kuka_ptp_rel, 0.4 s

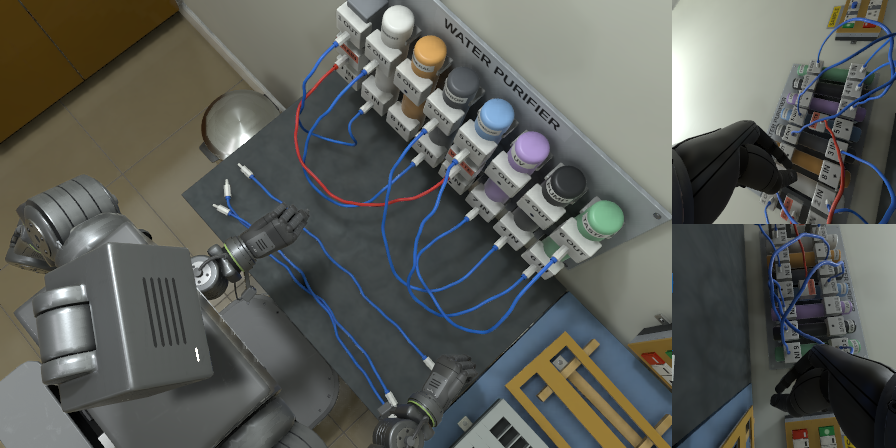R joints -39 33 0 120 -46 -16 32, 384 -318 122, 65 -40 -65, 73 56 38, 0, tips 13 32 105, 14 47 106, 5 36 62, -8 34 55, -18 33 50. L joints -27 29 -47 135 -90 -46 54, 336 85 238, 85 21 -48, -51 47 -72, 0, tips 13 -32 104, 14 -47 105, 5 -37 62, -8 -34 56, -18 -33 50. Torso joints 876. Base. Camera 183 -177 1286, 17 19 -97, 74 -67 0

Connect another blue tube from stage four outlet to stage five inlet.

R: PTP_REL {A1 2.00, A2 -7.74, A3 -7.75, A4 4.05, A5 -4.31, A6 -19.61, A7 -6.61}
R: GRIP(0.1)
L: PTP_REL {A1 -5.68, A2 -1.61, A3 4.12, A4 -5.26, A5 -1.54, A6 -9.43, A7 2.14}
